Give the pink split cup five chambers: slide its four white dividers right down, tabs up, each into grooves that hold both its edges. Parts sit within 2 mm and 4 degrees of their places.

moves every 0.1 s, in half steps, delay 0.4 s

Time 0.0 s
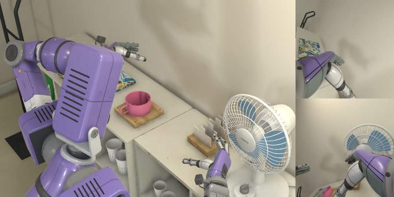C535 R529746525449520584579472554096t515488623i521606624m504606625r487607622e504794423 L484712612594529519524486404096t515512623i521394624m504394625r487393622e383710614

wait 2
Li501500500r500511501
Li502500500m501500500r500542494
Li502500500m502500500r502563467
Lr503550448
Lr502522457
Lr501502478
Lr500500492
Li500502501r500500496
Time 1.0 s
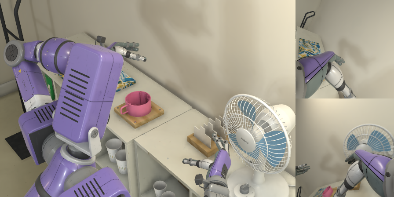C535 R529746525449520584579472554096t515488623i521606624m504606625r487607622e504794423 L484712612594528519524486404096t515512623i523395624m506394625r489457590e383710614

L506506501501502502500t500494501i500509501m500506500
L513514500503508503500t500489501i500514501m500512500
L524526501504514507500t500488501i501512500m500512500
L533536502506520511500t500487500i501510500m500512500
L542544501507524512500t500488500i500511500m500512500
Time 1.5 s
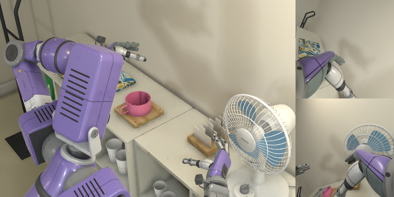C535 R529746525449520584579472554096t515488623i521606624m504606625r487607622e504794423 L484712612594529519524486404096t515511623i523398625m506395625r490460566e383710614

L551550499509528514500t500487500i500511500m500512500
L555552501510532515500t500487500i500511500m500512500
L558554502510532515500t500489500i500512500m500512500
L558554502510532515500t500490500i500513500m500512500
L558554502510534515500t500491500i500513500m500512500
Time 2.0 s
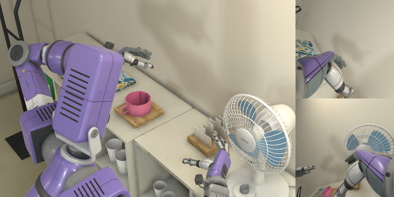C535 R529746525449520584579472554096t515488623i521606624m504606625r487607622e504794423 L494722611593537503506493400058t515491624i524418626m506416625r490460566e386714618

L558552502510534515500t500490500i500506500m500512500
L558552502510532515500t500490500i500506500m500505500
L560554500511532517500t500496500m500505500
L561556499511534517500t500496500
L561558499510532515500t500498499i500503499m500502499
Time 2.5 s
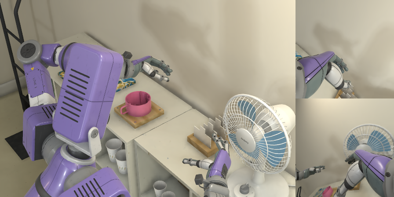C535 R529746525449520584579472554096t515488623i521606624m504606625r487607622e504794423 L509737611584551480476501403024t515474624i524436626m506435626r490460566e393716621

L560560500510532515500t501491497i499505498m500504498r500499498
L560562500510532515500t500498500i500501500m500501500r500499500
L561566499510532515500t500496499i499502499m500503499r500500499
L561572499510532515500t500493498i499503499m500504499r500500497e589488486
L560574500510530515500t500502501i500498501m500499501r500501501e589508492
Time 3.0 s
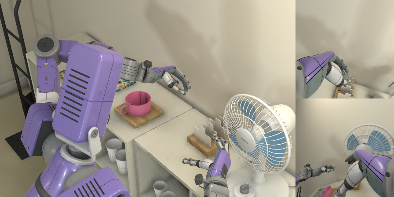C535 R529746525449520584579472554096t515488623i521606624m504606625r487607622e504794423 L525754610565566463447504415010t515466623i524442625m506440625r490460566e408711621

L554568500510528512500i501496501r500500502e573538507
L546560499508524509500e558556517
L534548501505518509500
L524536501504512507500
L516522500503506503500
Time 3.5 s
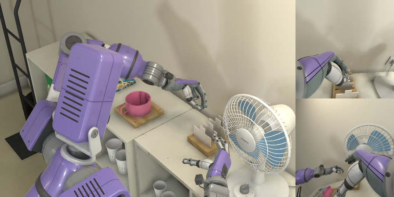C535 R529746525449520584579472554096t515488623i521606624m504606625r487607622e504794423 L540773609543577453425502434007t515464624i523442625m506442625r490460565e430712620

hold
hold
hold
L500502500
L502512499
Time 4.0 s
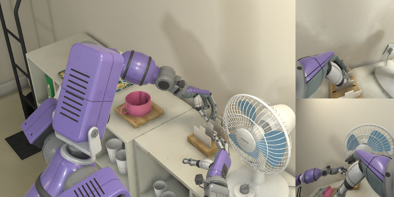C535 R529746525449520584579472554096t515488623i521606624m504606625r487607622e504794423 L545782609534581452418500442011t515466624i524440625m506441626r490460566e437721622

L502522499
L500530500
L500532500e507518505
L500528500
L498522501
hold
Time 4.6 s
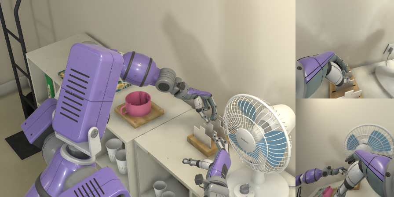C535 R529746525449520584579472554096t515488623i521606624m504606625r487607622e504794423 L545785609534581452419500442011t515466624i524440625m506441626r490460566e439721622

hold
L500500500
hold
Lt500497500i500502500m500503500
Lt500495500i500504500m500505500
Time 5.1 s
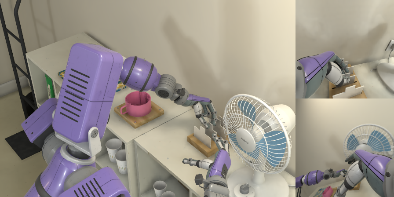C535 R529746525449520584579472554096t515488623i521606624m504606625r487607622e504794423 L545790609534581452419500442011t515466624i524440625m506441626r490460566e439723622

Lt500495500i500504500m500506500
Lt500495500i500505500m500506500
Lt499495500i500505500
Lt499500500i500505500m500501499
Lt500495498i499501499m500503498
Lt501490496i499502498m500505497r500500498
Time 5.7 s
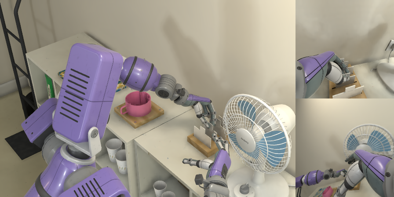C535 R529746525449520584579472554096t515488623i521606624m504606625r487607622e504794423 L545790609534581452419500442001t516462625i524445625m506446626r490460566e439723622

Lt501485495i499503498m500506497r500500497
Lt501487496r500500497e497510505
L493500495t501488496m499507497r500500497
L487500490t501489496r500500497e487502506
L481500487r500500497e481504508
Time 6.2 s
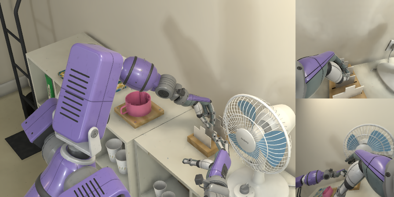C535 R529746525449520584579472554096t515488623i521606624m504606625r487607622e504794423 L545790609534581452419500442000t515460624i524446625m506447626r490459564e439723622

L479500484
L480500485m500508496r500499497
L486500489500502500500
L495498497
L501496502r500499498
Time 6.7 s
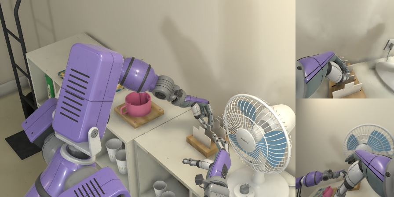C535 R529746525449520584579472554096t515488623i521606624m504606625r487607622e504794423 L542790606534581452419500442000t515460624i524447625m506446626r490459560e436724624

L503486500
L503472500
L500454500500496500500
L500440500500492500500
L499430498500482500500
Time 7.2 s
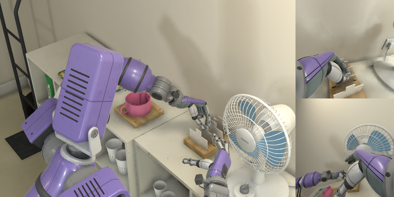C535 R529746525449520584579472554096t515488623i521606624m504606625r487607622e504794423 L540789605534581452418500442000t515460624i524447625m507447626r490458556e434723624

L497426500500472500500
L491430505500466500500
L483436511503464500500
L468454524503464500500
L453474534500466500500e457490501
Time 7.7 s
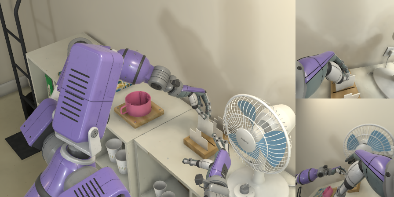C535 R529746525449520584579472554096t515488623i521606624m504606625r487607622e504794423 L540773606540581456426500432000t516460624i524446625m507447626r490458556e431714621

L445490540500466500500e455502508
L442496543501464502500
L443500541503464500500
L443502541503464500500
L440502544501462502500
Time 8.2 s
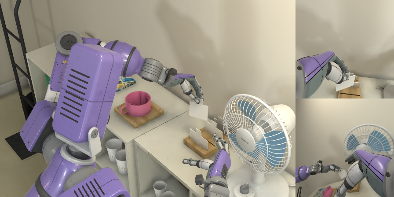C535 R529746525449520584579472554096t515488623i521606624m504606625r487607622e504794423 L531762613552581473453501412000t516460624i524446625m507448626r490458556e421708619

L442502543501462502500
L442502543500462500500
L443502541501464502500
L442500543501464502500
L445500543501464502500
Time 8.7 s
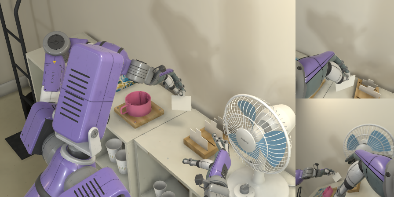C535 R529746525449520584579472554096t515488623i521606624m504606625r487607622e504794423 L515762625559581493485503401000t516460624i524446625m507448626r490458556e412708620

L443502544501462502500
L445502543501462502500
L442502543501462502500
L445502543501464502500
L445506543501464502500
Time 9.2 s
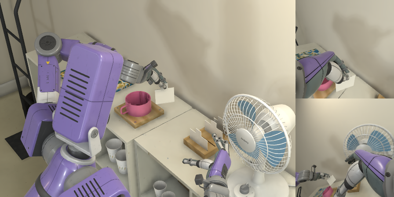C535 R529746525449520584579472554096t515488623i521606624m504606625r487607622e504794423 L500762638558581514519503402000t516460624i524446625m507448626r490458556e405709620

L449512539501464502500
L460524530500468500500
L472532523500474500500
L486532511501482502500
L495530504501490502500t502488496m499506497r500499499
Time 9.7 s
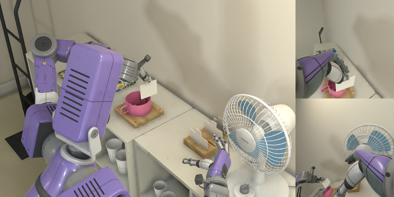C535 R529746525449520584579472554096t515488623i521606624m504606625r487607622e504794423 L485763650549580533550504414000t516460624i524446625m507448626r490458556e402710620

L500516500
L500506500
hold
hold
L500504497503508503500
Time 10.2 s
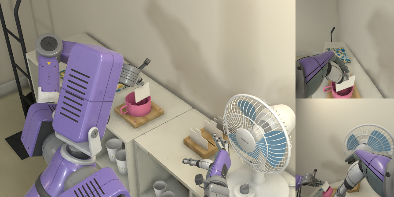C535 R529746525449520584579472554096t515488623i521606624m504606625r487607622e504794423 L481770653544580540562505422000t516460624i524446625m506447626r490457555e405711621

L502508496505514506500
L500506497504512505500
hold
hold
hold
L500502500
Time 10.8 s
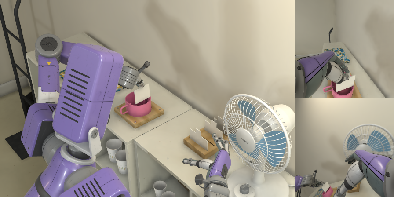C535 R529746525449520584579472554096t515488623i521606624m504606625r487607622e504794423 L481771652544581539557508418000t516460624i524446625m506447626r490457555e404712621

L499504498
L499506498
L500508500501500502500
L500510500
L500512500
L500512500
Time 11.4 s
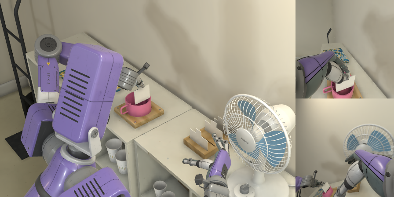C535 R529746525449520584579472554096t515488623i521606624m504606625r487607622e504794423 L481772652545581539556508418000t516460624i524446625m506447626r490457555e404712622

L500510500
L500508500
hold
hold
hold
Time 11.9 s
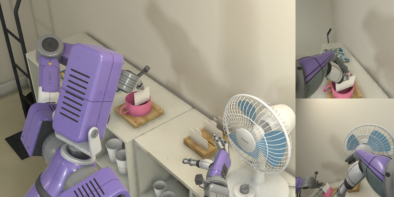C535 R529746525449520584579472554096t515488623i521606624m504606625r487607622e504794423 L480775652544581539556509418000t516460624i524446625m506447626r490457555e405713622

L500510500
L500522500
L500534500
L500540500
L500540500
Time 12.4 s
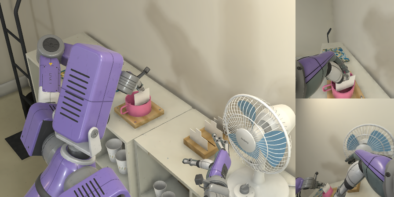C535 R529746525449520584579472554096t515488623i521606624m504606625r487607622e504794423 L481776652544581539556509418000t516460624i524446625m506447626r490457555e406713622

L500536500
L500528500
L498518501
L498510501
L500508500
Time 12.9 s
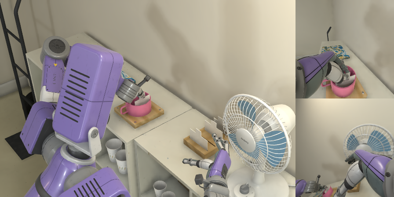C535 R529746525449520584579472554096t515488623i521606624m504606625r487607622e504794423 L481786652544581539556509418000t516460624i524446625m506447626r490457555e410716624

Lt500489496i498505498m500505498
hold
hold
Lt500494498i500503499m499503499
Lt501500500i501500500m499500500
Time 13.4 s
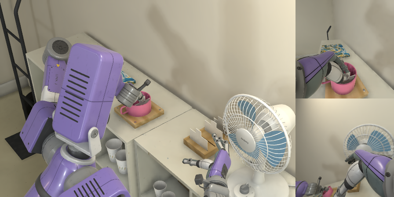C535 R529746525449520584579472554096t515488623i521606624m504606625r487607622e504794423 L481789652544581539556509418000t516459624i524446625m506447626r490457555e411717625

Lt500501500i500499500m500499500
Lt500502500i500498500m500498500
Lt500502500i500498500m500498500
Lt500503500i500497500m500497500
Lm500496500r500501502
Lt499502500i500499500m500497499r500502506
Lr500502507
Lr500502506
Lr500501505
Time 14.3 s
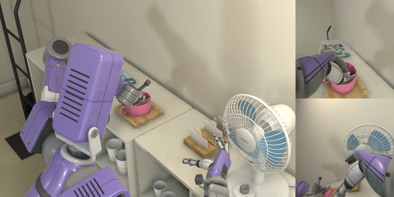C535 R529746525449520584579472554096t515488623i521606624m504606625r487607622e504794423 L481789652544581539556509418006t516464625i524442625m506443626r490457556e411717625

hold
L498494501
L498482501r500500501
L502468499500504500500
L506454495500512500500
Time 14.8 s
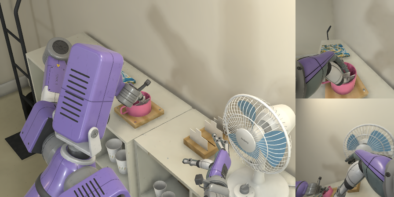C535 R529746525449520584579472554096t515488623i521606624m504606625r487607622e504794423 L481789652544581539556509418008t515465625i524442625m506441625r490460565e411717625

L514450486497522500500
L527458473497532500500
L539474463498536501500
L545486458498538501500
L549494455497540500500
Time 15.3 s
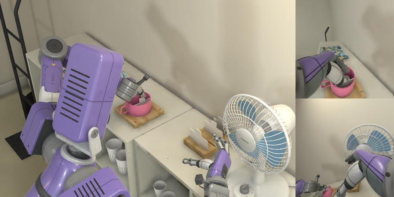C535 R529746525449520584579472554096t515488623i521606624m504606625r487607622e504794423 L482780651547581535549508413008t515465625i524442625m506441625r490460566e405714623

L547498456497540500500
L547500456497538500500
L547500456497538500500
L547500456497540500500
L547500456496540501500
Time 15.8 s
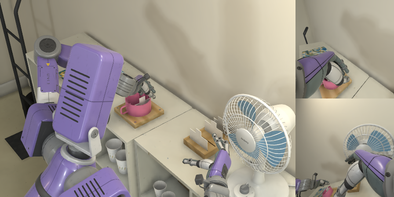C535 R529746525449520584579472554096t515488623i521606624m504606625r487607622e504794423 L494776639555582514515507401008t515465625i524442625m506441625r490460566e403713622

L550500457496540501500
L550498457497538500500
L550500454497538500500
L549500455497538500500
L550500457497540500500
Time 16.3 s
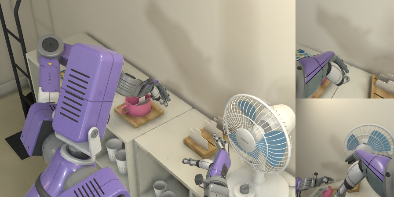C535 R529746525449520584579472554096t515488623i521606624m504606625r487607622e504794423 L507776626556583492479504402008t515465625i524442625m506441625r490460566e407712622

L550500457497540500500
L550500457497538500500
L551502455497538500500e548490489
L551506455498538501500e550502495
L548514458497538503500e550514501
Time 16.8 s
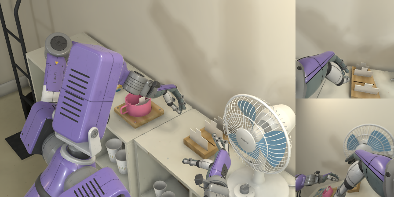C535 R529746525449520584579472554096t515488623i521606624m504606625r487607622e504794423 L520776613548582471446502416008t515465625i524442625m506441625r490460566e415710621

L539520468497530500500e539524507
L524524483499520498500e523534515
L509520492499512498500e510530515
Le502518509
hold
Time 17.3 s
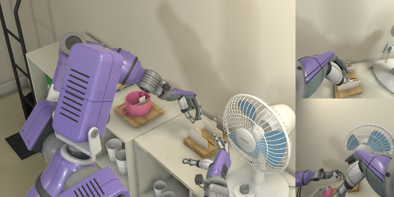C535 R529746525449520584579472554096t515488623i521606624m504606625r487607622e504794423 L532779601535582455421500438008t515465625i524442625m506441625r490460566e428711620

hold
hold
L499512498500496500500t500502500i500499500m500499500
L497524497500494500500
L497530497500494500500
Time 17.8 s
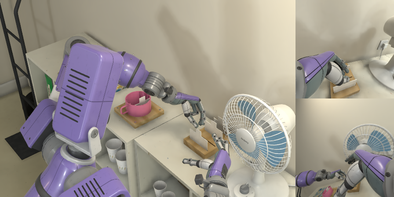C535 R529746525449520584579472554096t515488623i521606624m504606625r487607622e504794423 L534782600533582453418500443008t515465625i524442625m506441625r490460566e429715622

L499532498
L500528500500498500500
L500520500
L500510500
hold
